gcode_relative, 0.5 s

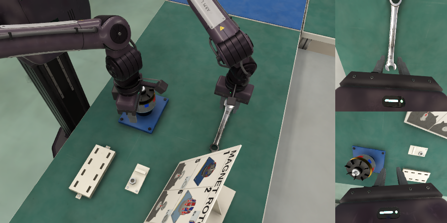R 458 -49 161, 0 0 -100, 49 -87 -1, 30. L 643 213 53, 0 0 -100, -97 -24 0, 35. Base. Camera 812 -339 812, -35 45 -82, 79 61 -1

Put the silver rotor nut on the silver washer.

T1 G91 G1 X59.9 Y-96.7 Z-67.9 A0.1 B0.0 C13.7 S30.0
T2 G91 G1 X0.1 Y-0.3 Z0.1
